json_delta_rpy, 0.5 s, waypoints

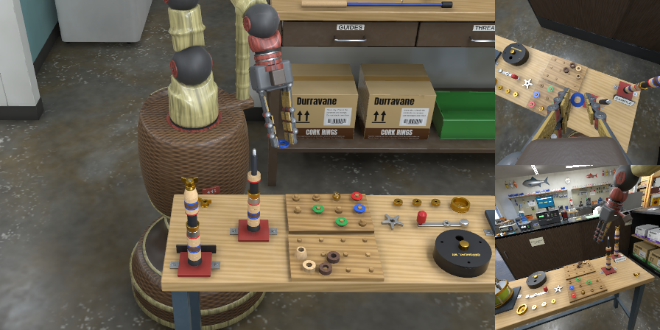R 601 67 285, 45 3 -89, 6 -100 -1, 30. Base. Camera 1798 -462 1153, -76 28 -59, 34 94 0

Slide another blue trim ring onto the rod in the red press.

{"arm": {"position": {"x": -2.7, "y": -63.3, "z": 21.3}, "rotation": {"roll": -0.3, "pitch": -0.1, "yaw": -3.7}, "grip": 0.16}, "base": {"forward": -0.1, "left": 0.1, "turn_left": 0.0}}
